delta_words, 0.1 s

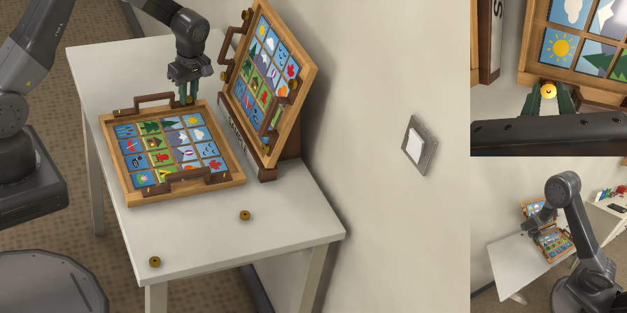R -38 1150 1497, 0 100 0, -78 0 -63, 23. Base. Camera 2019, 5 67 74, 100 -8 0

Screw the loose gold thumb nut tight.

R right 0 cw 25 close 10 B500500500
